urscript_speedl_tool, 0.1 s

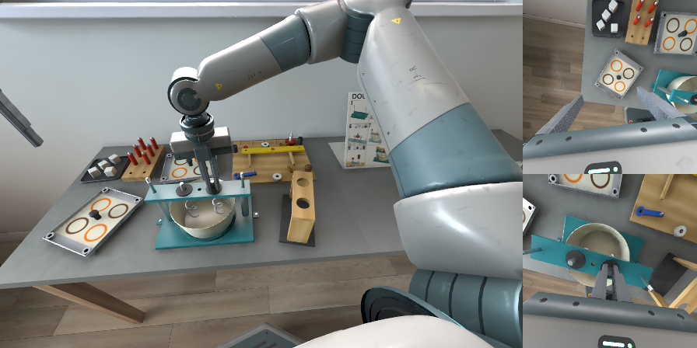R -136 400 369, 0 100 0, 98 0 22, 11. L -591 257 350, 0 100 0, 93 0 38, 128. Base. Head -22 44. Camera 568, 0 70 72, 100 0 0

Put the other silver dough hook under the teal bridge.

speedl(in_tool([0.000, 0.000, 0.000, -0.03, -0.01, 0.00]), a=5) # right
rq_move(207) # right
speedl(in_tool([0.000, 0.000, 0.000, 0.00, 0.00, 0.00]), a=5) # left
rq_move(0) # left
set_base([0.000, 0.000, 0.00])
set_head([0.00, 0.00])
